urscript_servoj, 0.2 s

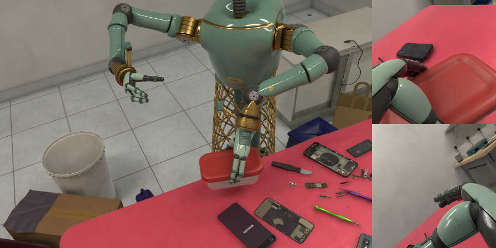R joints 142 57 19 103 64 -39 -53, 456 -140 1005, 2 100 -4, 100 -1 8, 81, tips 13 -10 103, 18 89 104, 3 90 105. L joints 106 32 66 95 -115 -56 107, 509 88 815, 8 -36 -93, -91 -40 7, 81, tips 13 15 100, 18 -94 100, 3 -87 105. Torso joints 552. Camera 1122 276 1524, -68 -34 -65, -36 93 -10
servoj([2.4848, 0.9889, 0.3334, 1.7981, 1.1131, -0.6780, -0.9223]) # right
rq_move(0) # right
set_thumb([0.013, -0.010, 0.103]) # right
set_index([0.018, 0.089, 0.104]) # right
set_middle([0.003, 0.090, 0.105]) # right
servoj([1.8488, 0.5504, 1.1539, 1.6572, -2.0100, -0.9695, 1.8677]) # left
rq_move(0) # left
set_thumb([0.013, 0.015, 0.100]) # left
set_index([0.018, -0.094, 0.100]) # left
set_middle([0.003, -0.087, 0.105]) # left
set_torso([0.552])

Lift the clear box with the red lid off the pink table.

servoj([2.2943, 1.0173, 0.4781, 1.8601, 1.3005, -0.6127, -1.1854]) # right
servoj([1.8338, 0.6167, 1.1742, 1.6051, -1.9070, -0.8512, 1.5893]) # left
rq_move(8) # left
set_thumb([0.011, 0.008, 0.102]) # left
set_index([0.017, -0.087, 0.104]) # left
set_middle([0.004, -0.078, 0.106]) # left
